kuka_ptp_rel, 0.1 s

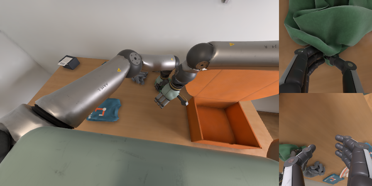R joints 104 37 -103 129 -72 6 47, 401 -102 990, 0 14 -99, -71 69 10, 50, tips 0 -35 145, 23 33 147, 0 33 147, -23 33 147. L joints 88 -22 -131 40 -58 27 -133, 597 -109 839, 3 -1 -100, -42 -91 0, 1, tips 0 8 142, 23 -7 145, 0 -11 146, -23 -7 145. Torso joints 767. Base. Head 7 57. Camera 125 7 1480, 53 7 -84, 13 -99 0

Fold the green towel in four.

R: GRIP(50.1)
L: PTP_REL {A1 0.77, A2 0.51, A3 0.67, A4 1.16, A5 -0.33, A6 -0.28, A7 0.22}
L: GRIP(0.0)
L: SET_index({index_x 0.0, index_y 1.1, index_z 0.6})
